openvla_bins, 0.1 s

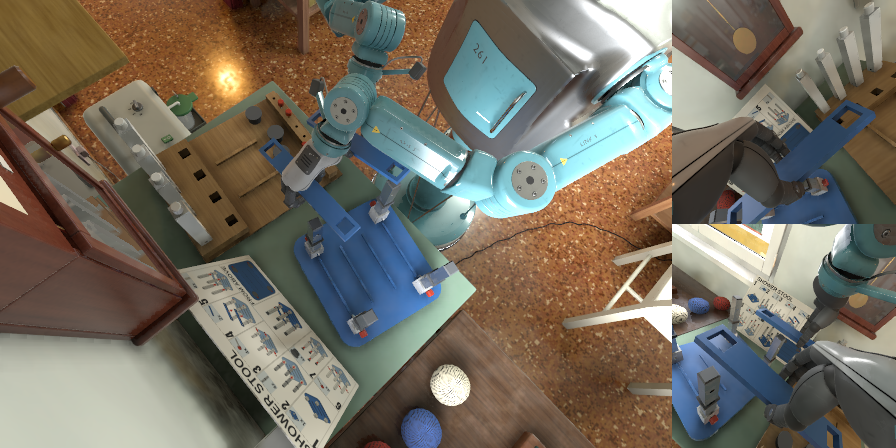R 41 -168 788, 14 44 89, -68 69 -24, 35, tips 15 22 124, 21 72 125, 4 73 125. L -56 -72 740, 5 26 96, 74 -66 14, 35, tips 15 -21 124, 21 -71 125, 4 -71 125. Base. Camera 1732, 7 -32 -95

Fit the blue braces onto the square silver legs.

128 128 128 128 128 128 54 128 128 128 128 128 128 128 128 128 128 128 128 128 128 128 55 128 128 128 128 128 128 128 128 128 121 139 129
